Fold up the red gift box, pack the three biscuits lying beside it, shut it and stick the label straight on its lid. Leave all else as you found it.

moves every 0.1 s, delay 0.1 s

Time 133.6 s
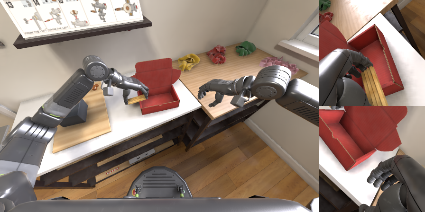C553 R555596330493599508438489578040t515520625i521574626m504574626r488575622l473577609e634562259 L476603339500600499407500462085t515503625i521403625m504403625r487408621l473410609e399587288

L546518512501510500500
L530534510500507499500
L515545507
L503544504
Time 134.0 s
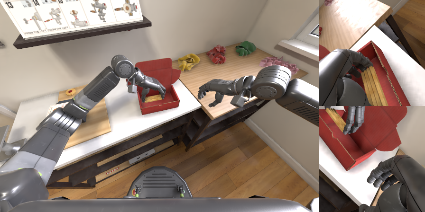C553 R554596330493599508438489578040t515520625i521574626m504574626r488575622l473577609e633562259 L495610344500600499403500474085t515503625i521403625m504403625r487408621l473410609e414589296

L499535501501500500500t499489501i500508501
L499522499
L499515499
L499507499
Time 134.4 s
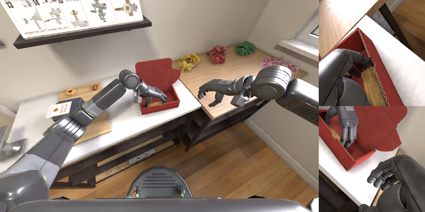C553 R554596329493599508438489578040t515520625i521574626m504574626r488575622l473577609e634562259 L496626345500600499403500474085t515503624i521404625m504403625r487408621l473409609e416596292

L499504499t500491501i500506501m500503500
Lt500496500i500502500m500501500l500499500
Lt500501500i500499500m500499500
Li500499500r500499500
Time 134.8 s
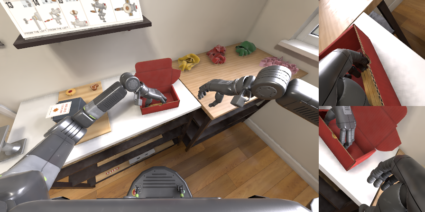C553 R555596330493599508438489578040t515520625i521574626m504574626r488575622l473577609e634562259 L496628345500600500403500474085t514504624i521403625m504403625r487408621l473409609e416597292

Lt500501500i500498500m500498500r500497500l500498499
Lt500502500i500498500m500498500r500496500
Lt500504500i500496500m500496500r500494500l500495498
Lt501504500m500496500r500490500l500492497
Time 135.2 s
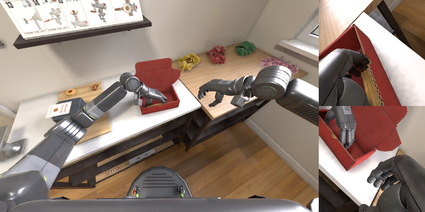C553 R555596330493599508438489578040t515520625i521574626m504574626r488575622l473577609e634562259 L496628345500600500403500474091t514506624i521400625m504400625r487405621l473407608e416597292

Li500497500r500492500l499491496
hold
hold
hold
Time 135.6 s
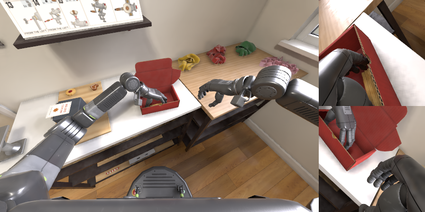C553 R555596330493599508438489578040t515520625i521574626m504574626r488575622l473577609e634562259 L496628345500600500403500474096t515510624i521396625m504397625r487396621l472398604e416597292

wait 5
L498499499
hold
hold
hold
L499484499
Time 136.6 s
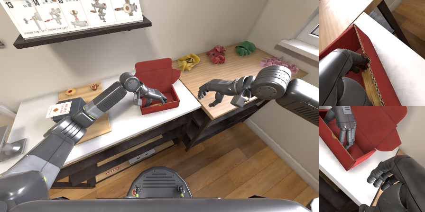C553 R555596330493599508438489578040t515520625i521574626m504574626r488575622l473577609e634562259 L496628345500600500403500474096t515510624i521396625m504396625r487396621l472397603e415597292

L499468499
L500453498
L498450496500498500500t500496500i500502500m500503500r500504500l500502501e497477513
L490463494500492500500t500490500i500508500m500509500r500509500l501506503
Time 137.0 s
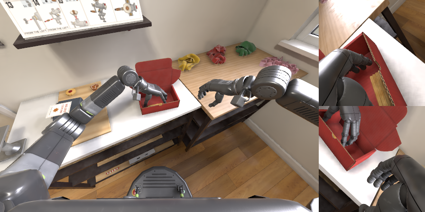C553 R555596330493599508438489578040t515520625i521574626m504574626r488575622l473577609e634562259 L496617345500600500403500474096t515510624i521396625m504396625r487396621l472397603e415593294

L480483493500485500500t500491501i500510501m500506501r500506500
L475496491500480500500i500503501m500502501r500506500l500505503
L474496490500479500500t500498500i500502500m500502500l500499500
L475496490500480500500t500498500i500503500m500504500r500504500l500503501
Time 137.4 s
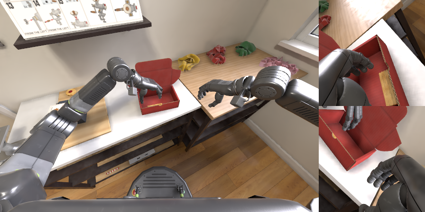C553 R554596330493599508438489578040t515520625i521574626m504574626r488575622l473577609e634562259 L489608343500600500410500457081t515500625i521405626m504403626r487404621l472403606e408589293

L475496490500480500500i500502499l500503501
L475496490500480500500t500501500m500499500l500502501
L475496490500480500500t500496500i499500500m500500499l500501501
L475497491500480500500t500499500i500502500m500502500
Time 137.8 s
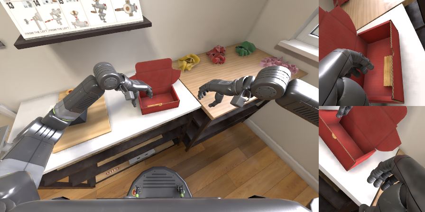C553 R555596330493599508438489578040t515520625i521574626m504574626r488575622l473577609e634562259 L479607339500600500426500433077t515499625i521407625m504406626r487408621l472406607e400590286

L475497493500480500500t500498500m500501500
L475497494500480500500t500494500i500505500m500502500
L475497495499480500500t500499500i500501500m500501500
L475498496499480500500t500502500i500499500m500502500
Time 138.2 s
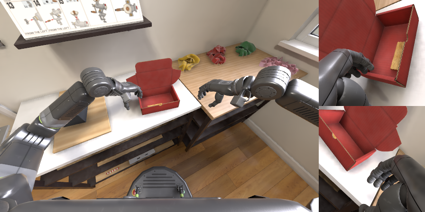C553 R555596330493599508438489578040t515520625i521574626m504574626r488575622l473577609e634562259 L469606336500600500449501414072t515496625i521410625m504407625r487408621l473406608e393590280

L475499498500479501500m500501500
L473500501500479501500
L470500505500480500500
L468502509500480500500
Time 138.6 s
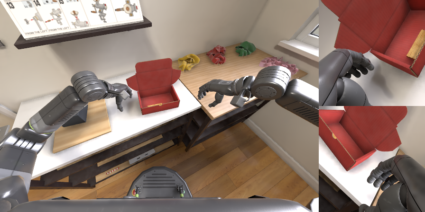C553 R555596330493599508438489578040t515520625i521574626m504574626r488575622l473577609e634562259 L459605335500600500476500403073t515497625i521409625m504409625r487408621l473406608e390589276

L468503512500480500500
L467503515500480501500
L467504517500480501500
L467505518500480500500
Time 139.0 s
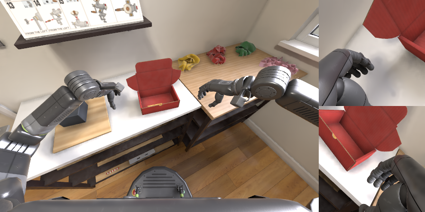C553 R555596330493599508438489578040t515520625i521574626m504574626r488575622l473577609e634562259 L444607341500600500508500400074t515497625i521409625m504409625r487408621l473406608e387588273

L468505518500480500500
L466504517500480500500
L464504517500479501500
L457505519500479501500
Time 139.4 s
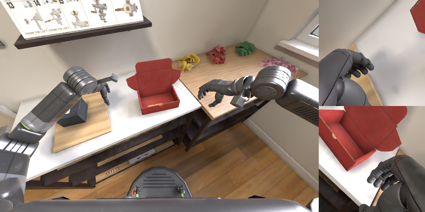C553 R555596330493599508438489578040t515520625i521574626m504574626r488575622l473577609e634562259 L430609349500600500537499407074t515497625i521409625m504409625r487408621l473406608e386588273

L452505520501480500500e496494500
L448504519501480500500e495492499
L447504519500480500500e498494502
L447503519500480501500e501495505
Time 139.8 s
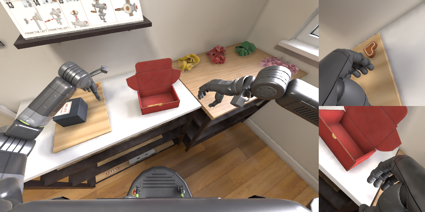C553 R555596330493599508438489578040t515520625i521574626m504574626r488575622l473577609e634562259 L413611356500600500559499420074t515497625i521409625m504409625r487408621l473406608e385587273

L448504518500480501500e502495508
L448504518501480501500
L448504517501480500500
L447503518501479500500
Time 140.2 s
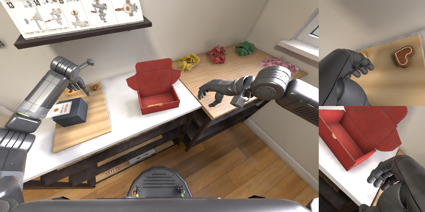C553 R555596330493599508438489578040t515520625i521574626m504574626r488575622l473577609e634562259 L391613364500600499580499440074t515497625i521409625m504409625r487408621l473406608e386584276

L447503518500479501500
L448504518500480501500
L451503517501481501500
L469501511501488501500
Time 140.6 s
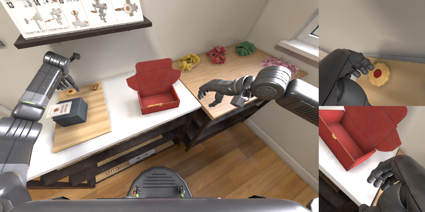C553 R555596330493599508438489578040t515520625i521574626m504574626r488575622l473577609e634562259 L366616372501600499595499469074t515497625i521409625m504409625r487408621l473406608e394578288

L489499504
hold
hold
hold
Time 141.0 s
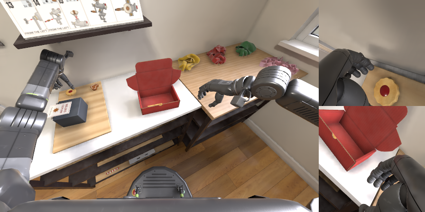C553 R555596329493599508438489578040t515520625i521574626m504574626r488575622l473577609e634562259 L360616374500600500597500476074t515497625i521409625m504409625r487408621l473406608e395577290

hold
hold
L502499499
hold
hold
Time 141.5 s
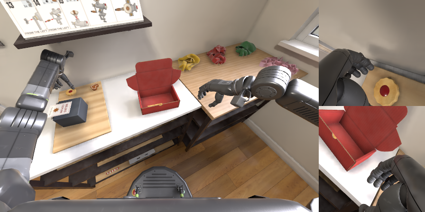C553 R555596330493599508438489578040t515520625i521574626m504574626r488575622l473577609e634562259 L361616374500600500597500476074t515497625i521409625m504409625r487408621l473406608e395577290

hold
L500510501
L499521502
L500524502
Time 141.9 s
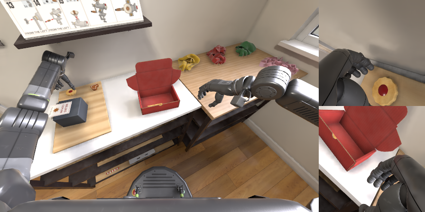C553 R555596330493599508438489578040t515520625i521574626m504574626r488575622l473577609e634562259 L361620375500600500597500476074t515497625i521409625m504409625r487408621l473406608e396578290

L500517500t500499500i500503500m500503500r500504500l500501500
L500511499t500497500i500505500m500505500r500506500l500503501
L500507499i500505500m500505500l500505501
Lt500497500l500504501
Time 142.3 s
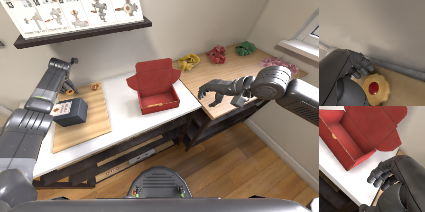C553 R555596329493599508438489578040t515520625i521574626m504574626r488575622l473577609e634562259 L360626375500600500597500476068t515496625i521412625m504412625r487412621l473408608e397580290

Lt500500499i500501500m499500500
Lt500497500i500502500m500502500r500505500l500505500
Lt500492500i500505500m500504500r500506500l500506500
Lt500488500i500507500m500505500r500506500l500505500
Lt500489500i500507500m500506500r500504500l500503500
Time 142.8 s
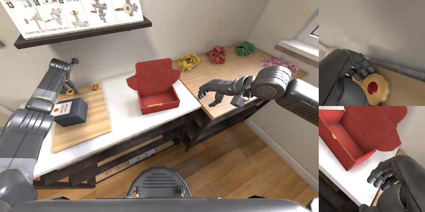C553 R555596330493599508438489578040t515520625i521574626m504574626r488575622l473577609e634562259 L360626375500600500597500476062t515492625i521416625m504413625r487417621l473416609e398580290

Lt500490499i500507499m500506499r500505500l500504500
L500500499t500491499i500507499m500506499r500505500l500505500
Lt501490499i500508500m500505500r500505500l499505500
L500496499t501489499i500507500m500505500
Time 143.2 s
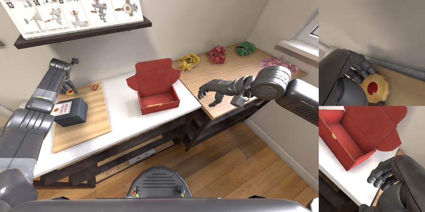C553 R555596330493599508438489578040t515520625i521574626m504574626r488575622l473577609e634562259 L361626375500600500597500476051t515486624i521421625m504420625r487424621l473422609e397580290

L500492499r500503500l500503500
L500487499t501488499i499508499m500505500
L500482499r500502500l500502500
L500477499
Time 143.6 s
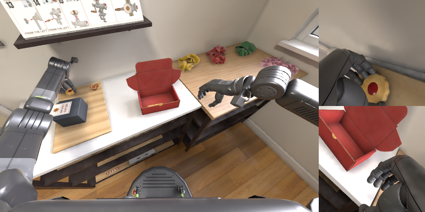C553 R555596330493599508438489578040t515520625i521574626m504574626r488575622l473577609e634562259 L361623375500600500597500476049t515486625i521422626m504421626r487428621l473425609e397579290

L500475499
L500482499e496491501
hold
hold
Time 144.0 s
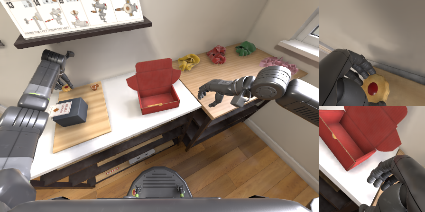C553 R555596330493599508438489578040t515520625i521574626m504574626r488575622l473577609e634562259 L361616375500600500597500476049t515486625i521422626m504421626r487429621l472426609e396577290

hold
L523497495500502500500
L545494489500505500500
L557494486500507500500
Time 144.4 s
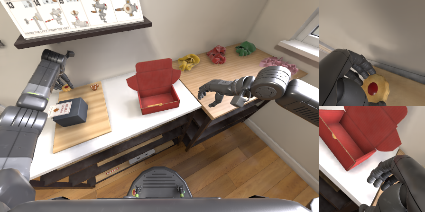C553 R555596330493599508438489578040t515520625i521574626m504574626r488575622l473577609e634562259 L367616374500600500597500474049t515486625i521422626m504421626r487429621l472426609e394580288

L556493485500507500500
L557494485500507500500e501511494
L556494484499508499500e502510496
L555495482499512499500e501510494
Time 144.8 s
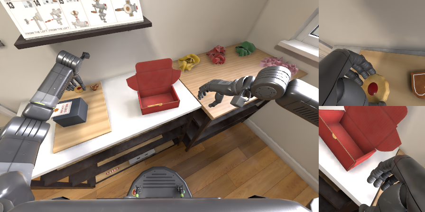C553 R555596330493599508438489578040t515520625i521574626m504574626r488575622l473577609e634562259 L386613369499600501594501466049t515486625i521422626m504421626r487429621l472426609e394584285

L555494480500517499500e499510492
L554493476500520500500
L552494473499520500500
L551494472499519500500t500488498i500507499m500505498
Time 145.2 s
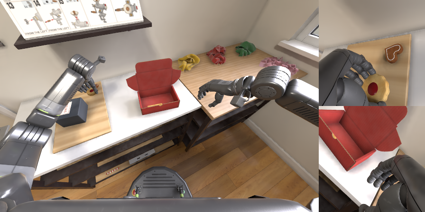C553 R555596330493599508438489578040t515520625i521574626m504574626r488575622l473577609e634562259 L409611361500600501584501446049t515486625i521422626m504421626r487429621l472426609e394588282

L552495472499519499500
L552494472499520499500
L551494473500520499500e506505502
L552494475500520500500e509504506
